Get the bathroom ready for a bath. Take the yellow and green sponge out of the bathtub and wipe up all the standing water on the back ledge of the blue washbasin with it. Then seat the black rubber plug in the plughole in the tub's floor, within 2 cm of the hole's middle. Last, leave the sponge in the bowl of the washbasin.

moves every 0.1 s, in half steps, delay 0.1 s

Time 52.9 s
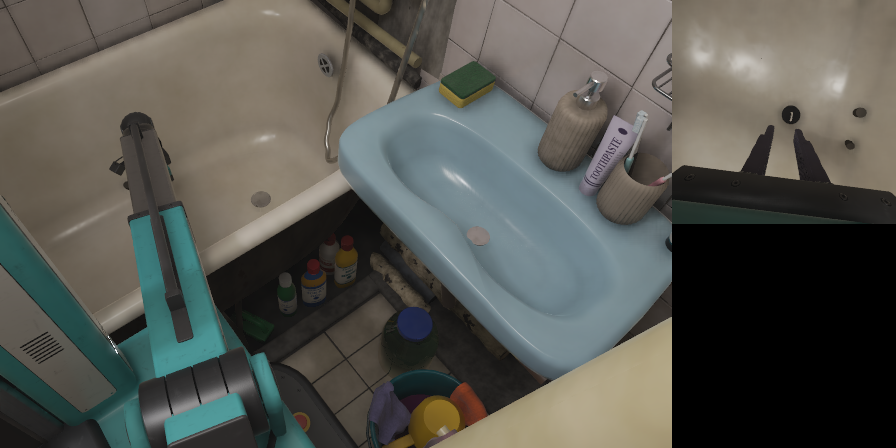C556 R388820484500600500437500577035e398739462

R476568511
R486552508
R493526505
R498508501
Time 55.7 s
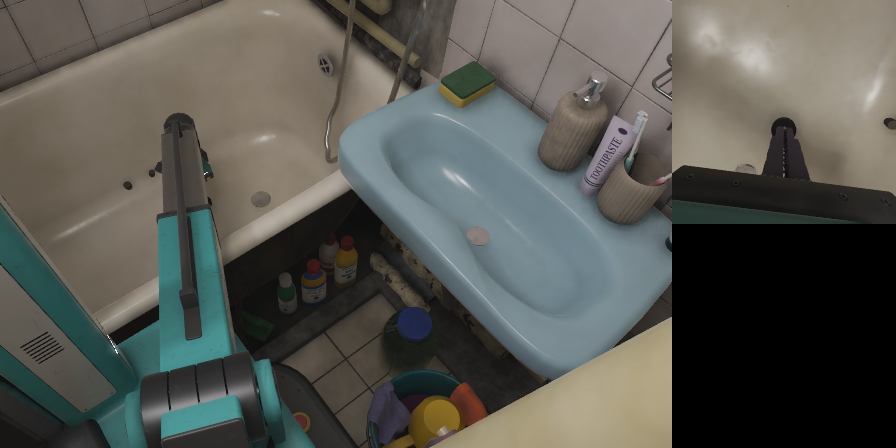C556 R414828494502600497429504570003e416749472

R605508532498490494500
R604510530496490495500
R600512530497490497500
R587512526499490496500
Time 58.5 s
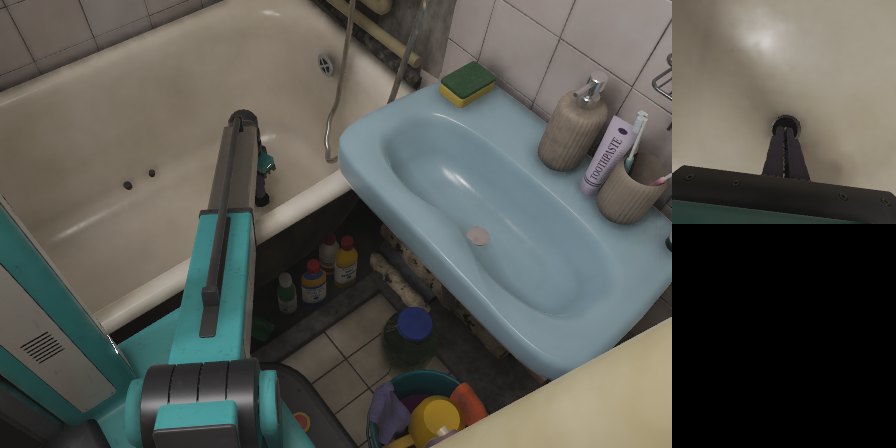C556 R451838505507600495421509561003e448758485

R498498501
hold
hold
hold
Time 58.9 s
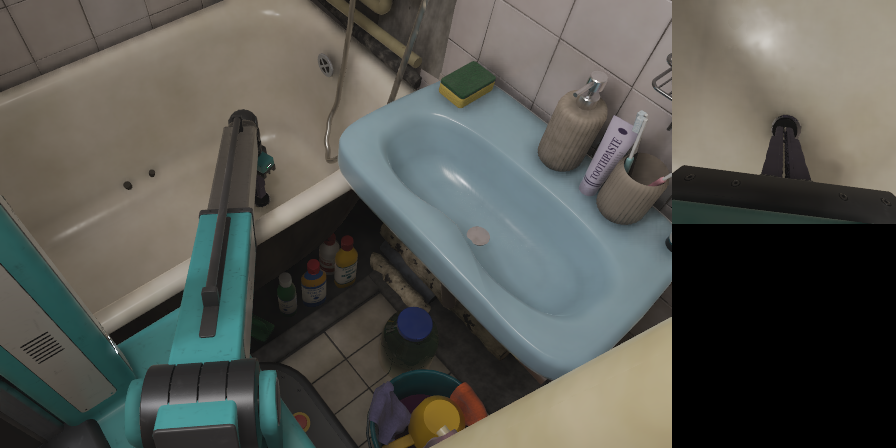C556 R450838505507600495421509561016e448758485

hold
hold
hold
R499476498501500502500
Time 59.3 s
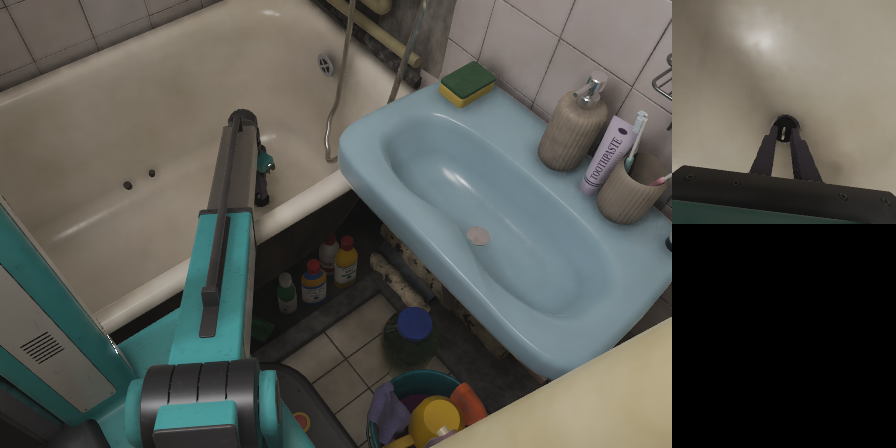C556 R450838505507600495421509561022e447758485

R498446494503502503507
R498418490504504505500
R501404485505504507510
R505394481505504507500
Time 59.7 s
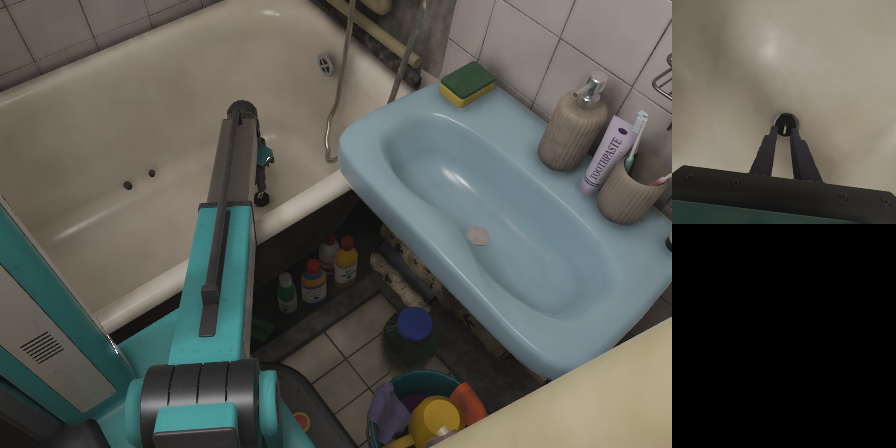C556 R450825503504600497422505562032e448749483

R509394473504504505503
R513396467503504503500
R519396465503506501503
R523398459502506499500
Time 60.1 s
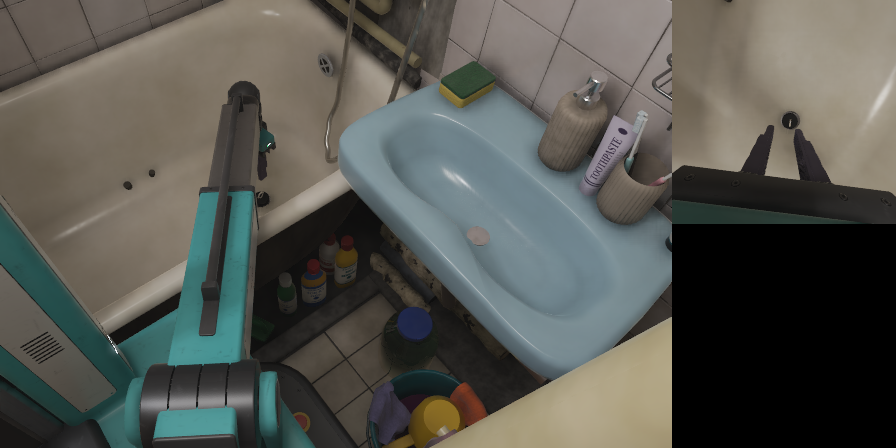C556 R452803497501600500424500565039e452729474

R526402456502506499500
R528404451502504499500
R532406449502504499504
R532406449501506497500
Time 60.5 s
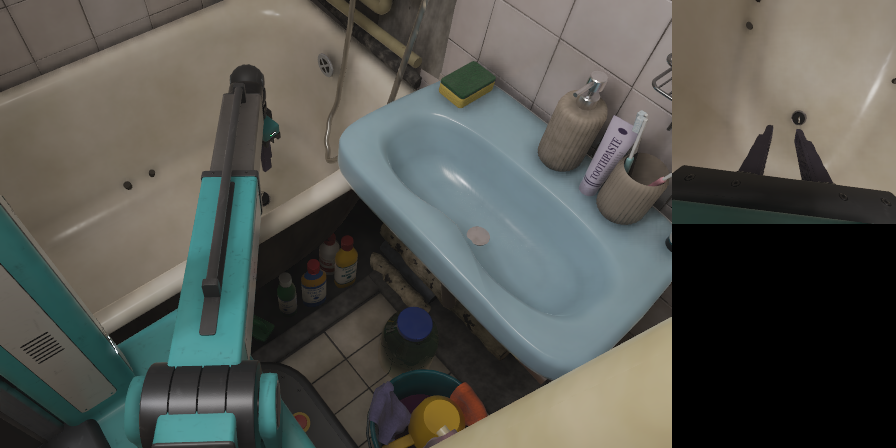C556 R457782488501600502426499567043e457710463

R532406449499506498500
R532406449499506498500
R532406449501504497504
R532406449501504497500
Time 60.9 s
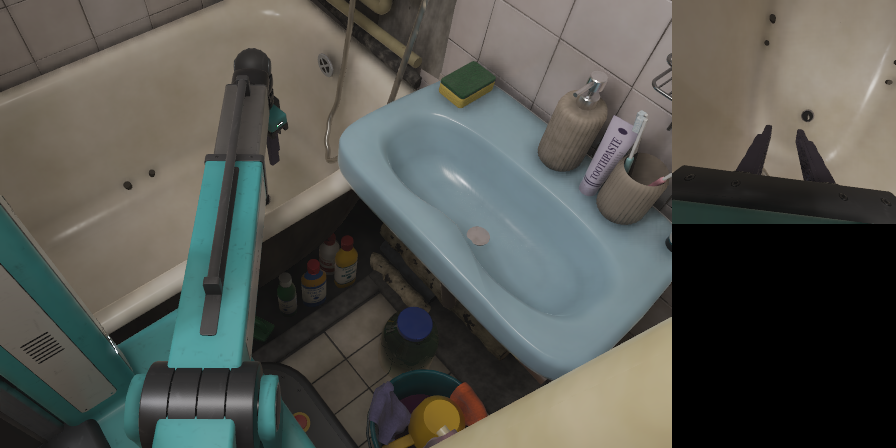C556 R464762477503600503429500571047e462693452

R532406449501506497500
R535406452501506497500
R537406456503504497505
R542406460503504497500
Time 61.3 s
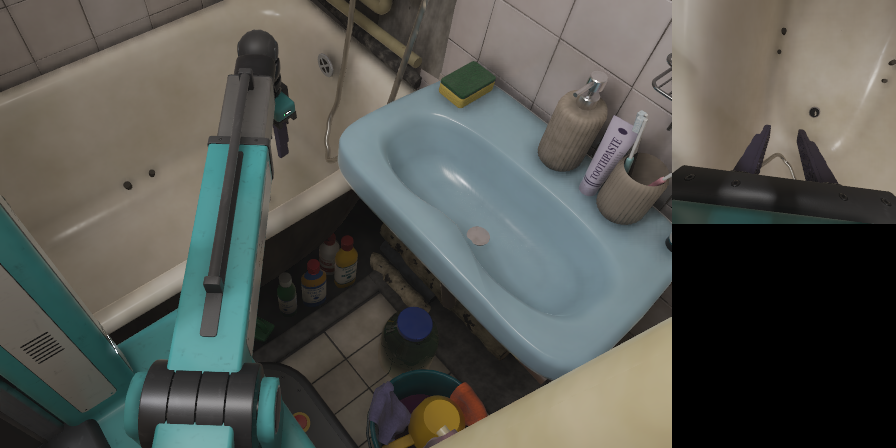C556 R471742467504600505432500573052e467676440

R546404463503504497504
R550404468504504494500
R554406473506504493504
R559408479508504493500
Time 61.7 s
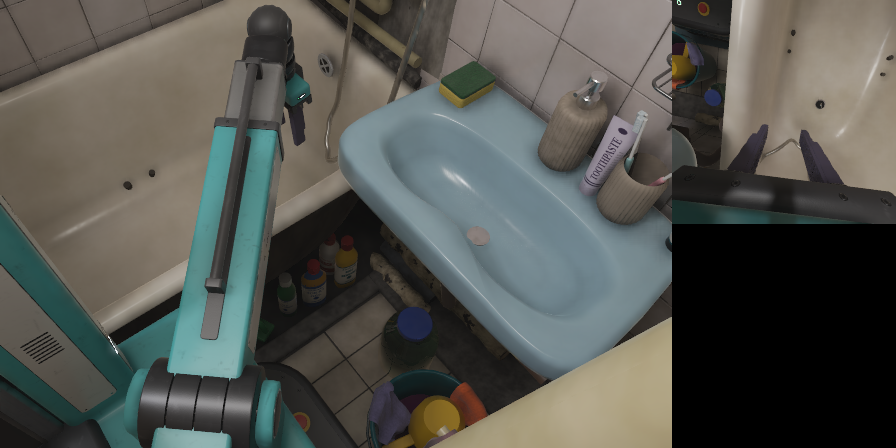C556 R481722459508599508434499575060e473659430

R564408484509504490505
R567410489509504490500
R570412492509502490505
R578416498509502490500
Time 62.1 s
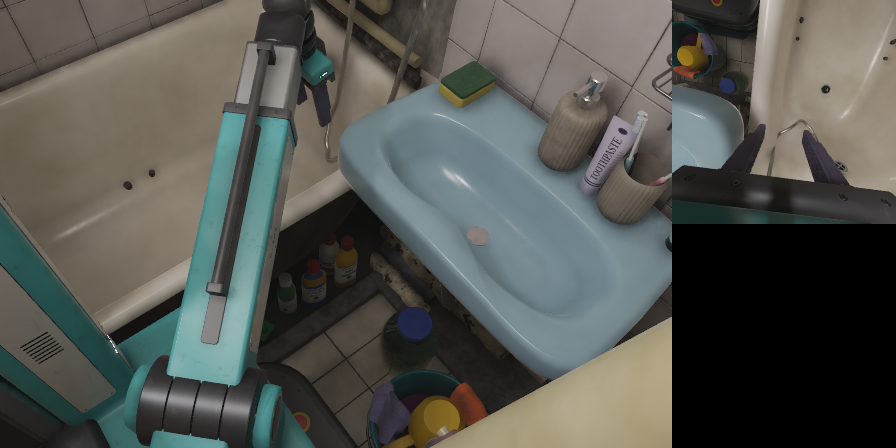C556 R494702456514598515436498577070e480644423

R584424500510502492507
R593438503506502493500
R601452506502502495506
R607468510499502498500
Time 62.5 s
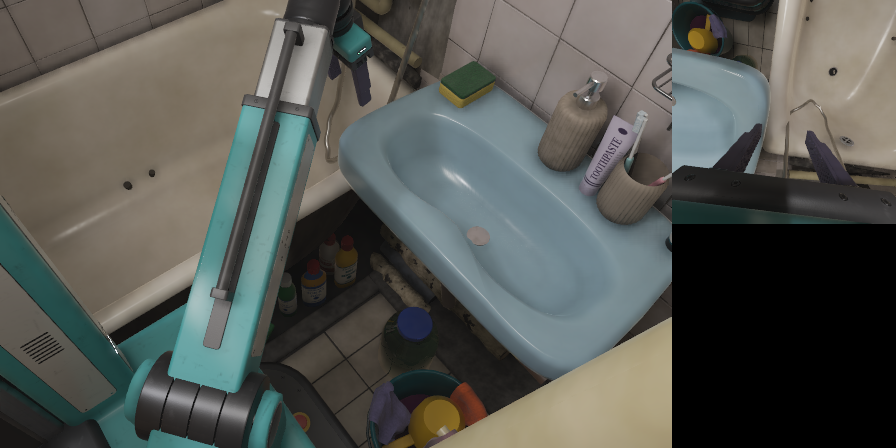C556 R513687456519596520436497577083e492631420

R609480511498502501507
R610486513498502501500
R610490513498502501505
R611494515496502501500
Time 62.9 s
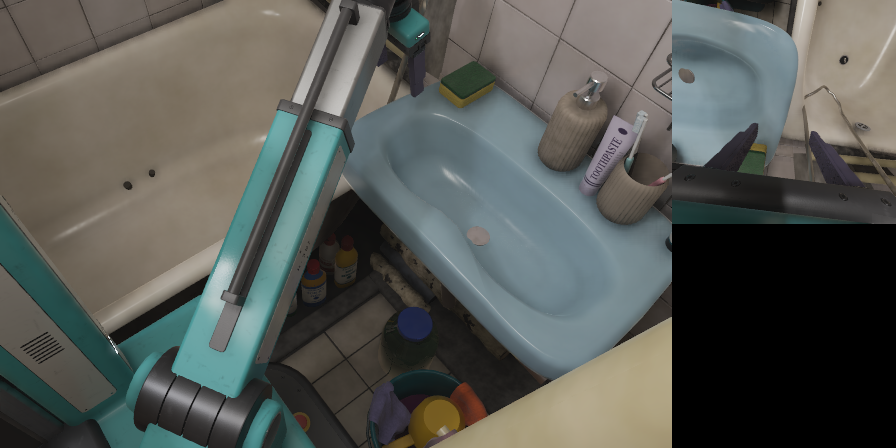C556 R536683459518597518437497578095e511626424

R609498516
R600504519496502500500
R586510518496502500500
R569512518496502501500
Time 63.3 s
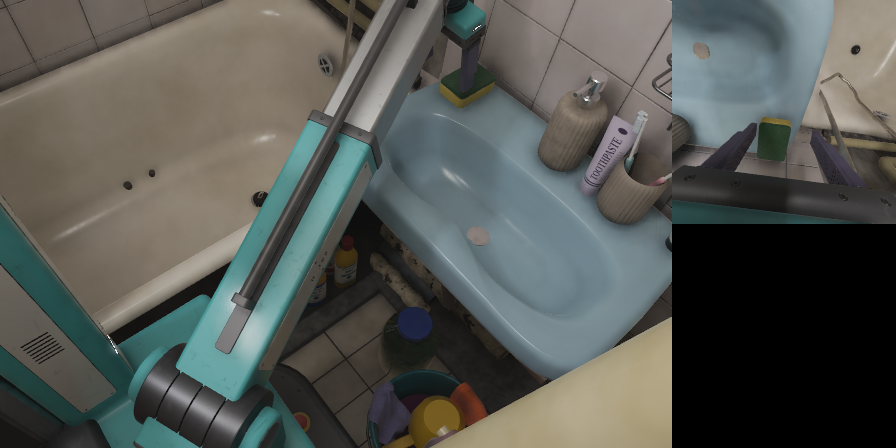C556 R557683462517597515438499579094e532624431

R550512513496502501500
R526508507
R508502503
hold
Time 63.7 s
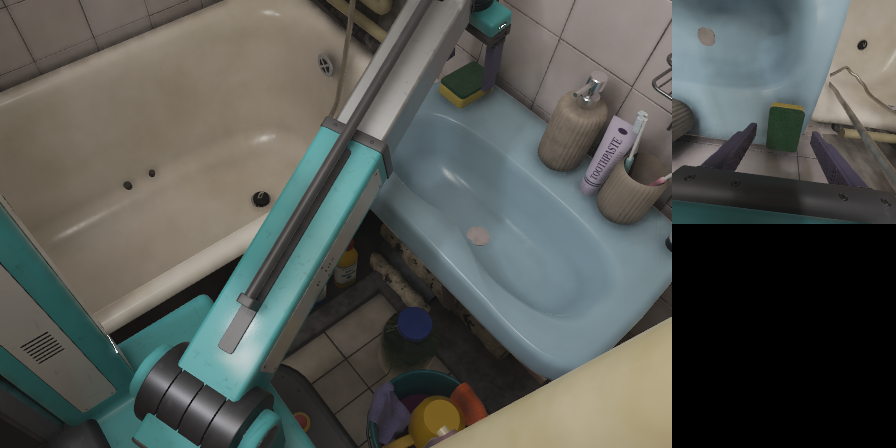C556 R566685465516598512439500579094e543625436

hold
R500500500
R503508501500500500497
R504524505
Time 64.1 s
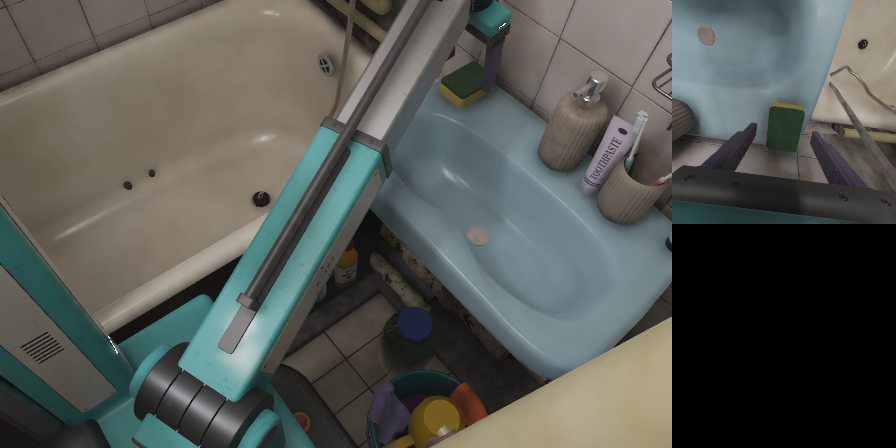C556 R566685465516598513439500579094e543626436

R507534506
R507536506499500503500
R506532504499498503495
R504526505
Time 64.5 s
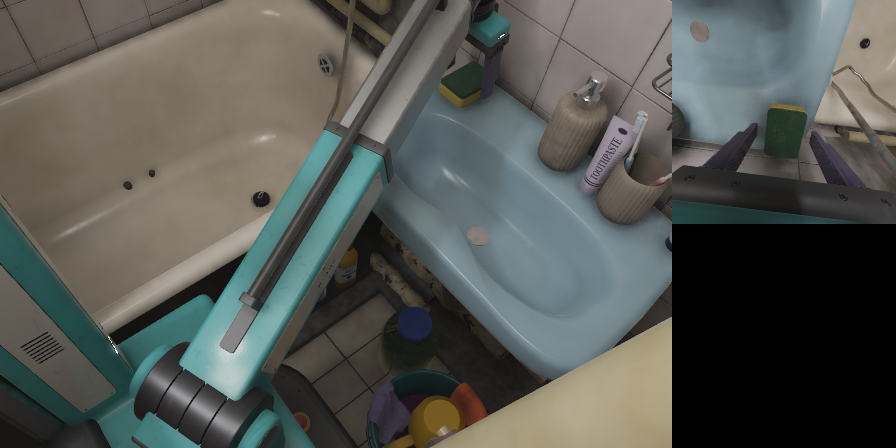C556 R567692466515598512439500579086e544631437

R501518504
hold
R500502500
R500500500500500500464
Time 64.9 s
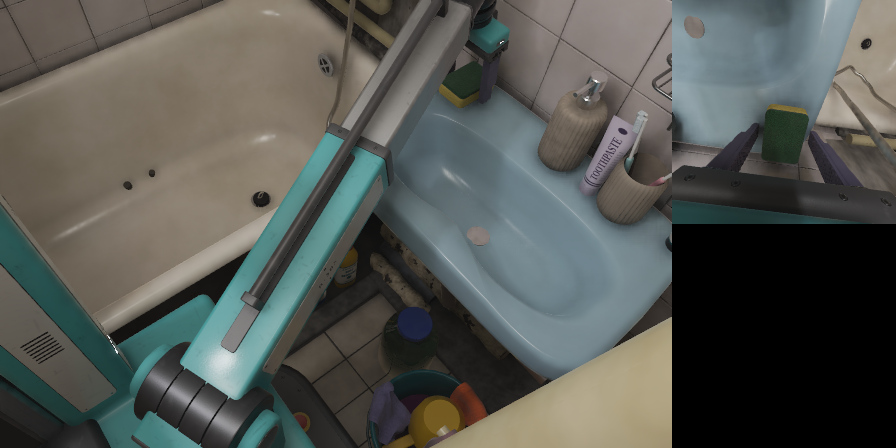C556 R568695466515598512438500579086e545634438

hold
hold
hold
hold
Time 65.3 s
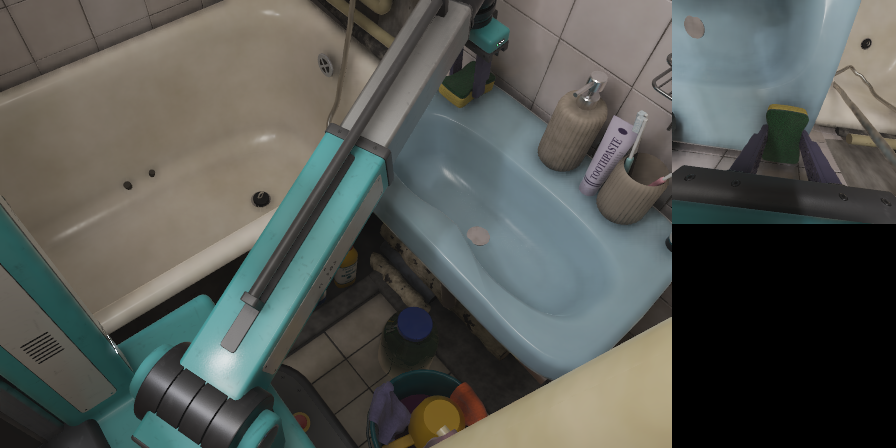C556 R568695466515598512438500579052e545634438

hold
R489482487501500497500
R475466473503500497500
R458468446504502494500
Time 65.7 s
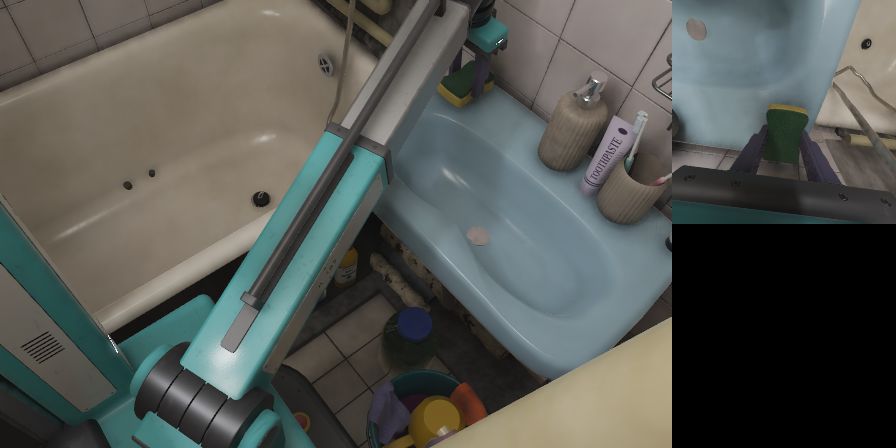C556 R566693465516598513438500579052e544633437

R451486424
R465508404501500497500
R490528397
R510540393499500503500
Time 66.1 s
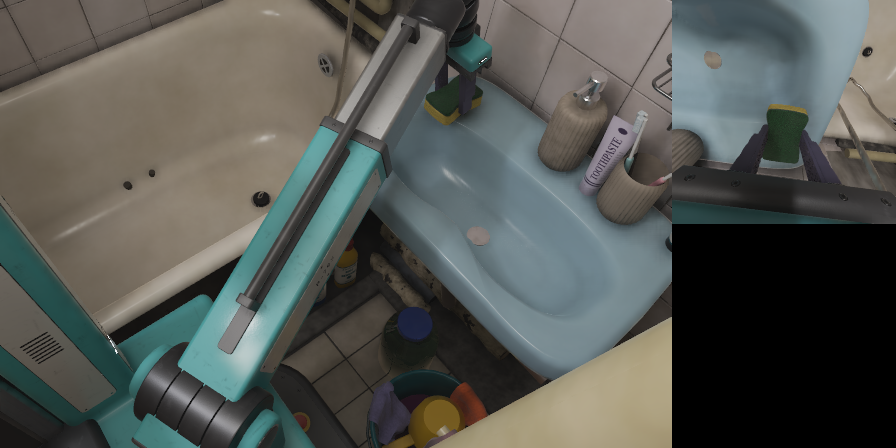C556 R559692448519597515439500579052e533632421

R520546396
R523548399
R523550399496500501500
R522556401
